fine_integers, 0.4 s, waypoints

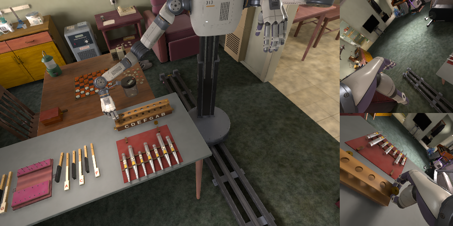R 436 -649 910, -1 0 -100, 93 35 -1, 20, tips 16 31 123, 23 67 124, 6 66 124, -10 40 63, -21 39 57. L 573 87 1416, 0 0 -100, -100 0 0, 96, tips 15 12 123, 21 -106 124, 4 -106 125, -13 -107 122, -28 -104 102. Base. Camera 1266 -223 1816, -67 -7 -74, 1 100 -10
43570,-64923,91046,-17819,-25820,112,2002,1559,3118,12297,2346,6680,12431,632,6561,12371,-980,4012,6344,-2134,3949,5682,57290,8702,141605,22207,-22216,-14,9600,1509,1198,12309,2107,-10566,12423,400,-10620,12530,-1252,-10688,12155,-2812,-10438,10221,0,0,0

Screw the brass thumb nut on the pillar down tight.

43596,-64723,91081,-27001,-16056,62,372,1774,5220,11600,2192,5415,12180,521,5369,12015,-978,4115,6014,-2128,4050,5506,57212,8790,141644,22203,-22221,10,9600,1509,1199,12309,2107,-10566,12423,400,-10620,12530,-1252,-10688,12155,-2813,-10438,10221,4,-1,2
